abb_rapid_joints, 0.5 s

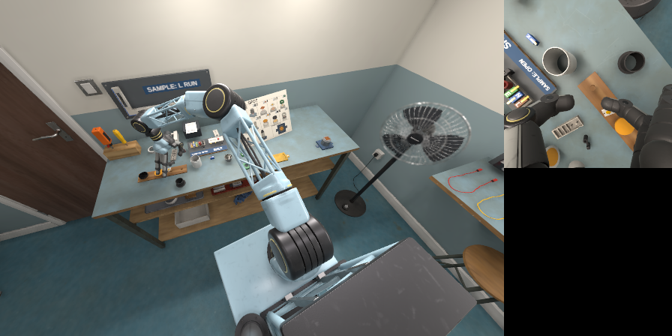R joints 1 66 51 70 -54 78 -74, 798 287 95, -9 -20 -98, -60 79 -10, 43, tips 0 -34 158, 30 125 157, 0 32 160, -30 124 157. Torso joints 563. Base. Camera 8 171 857, 55 -27 -79, -43 -90 0
MoveAbsJ [1.2,66.5,50.9,69.7,-53.9,78.5,-74.0], vmax, fine, tool0;
g_MoveTo 42.8;
Set_thumb [0.0,-34.2,157.9];
Set_index [30.3,124.8,156.9];
Set_middle [0.0,31.9,160.3];
Set_ring [-30.3,124.5,157.1];
Set_torso [562.9];
Set_base [0.0,0.0,0.0];

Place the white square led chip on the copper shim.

MoveAbsJ [-9.4,75.4,51.2,53.2,-57.1,84.7,-102.2], vmax, fine, tool0;
g_MoveTo 43.0;
Set_thumb [0.0,-34.7,158.0];
Set_index [30.3,124.2,156.8];
Set_middle [0.0,31.8,160.3];
Set_ring [-30.3,125.1,156.9];
